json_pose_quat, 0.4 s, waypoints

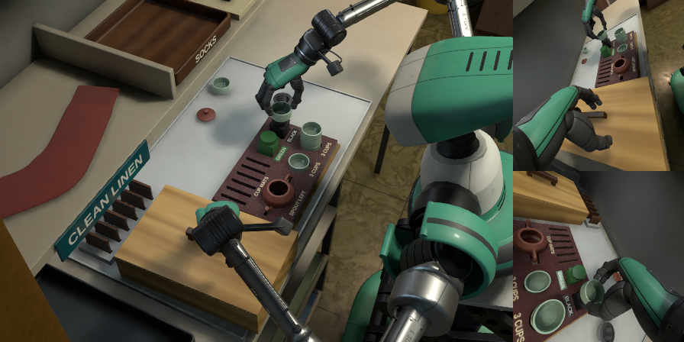R 513 -124 931, 1 -1 -100, 81 59 0, 44, tips 15 16 124, 24 75 126, 7 75 125, -10 42 56, -22 42 51. L 467 293 957, 0 0 -100, -43 90 0, 62, tips 15 -8 124, 24 -85 126, 6 -85 125, -10 -40 66, -21 -40 59. Base. Camera 202 840 1866, 24 -61 -76, -93 -36 0
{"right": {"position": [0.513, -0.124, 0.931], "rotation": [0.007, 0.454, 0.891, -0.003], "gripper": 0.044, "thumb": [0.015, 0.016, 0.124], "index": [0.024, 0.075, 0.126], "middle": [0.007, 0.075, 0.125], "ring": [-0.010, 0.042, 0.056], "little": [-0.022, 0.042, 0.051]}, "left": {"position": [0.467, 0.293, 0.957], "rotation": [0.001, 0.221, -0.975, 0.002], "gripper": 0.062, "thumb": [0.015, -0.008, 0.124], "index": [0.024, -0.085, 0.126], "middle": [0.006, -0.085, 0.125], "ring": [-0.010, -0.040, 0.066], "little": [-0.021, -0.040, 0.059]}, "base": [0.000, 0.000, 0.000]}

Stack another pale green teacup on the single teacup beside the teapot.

{"right": {"position": [0.449, -0.058, 0.917], "rotation": [0.007, 0.432, 0.902, -0.002], "gripper": 0.029, "thumb": [0.016, 0.030, 0.123], "index": [0.023, 0.068, 0.124], "middle": [0.006, 0.068, 0.124], "little": [-0.021, 0.041, 0.052]}}
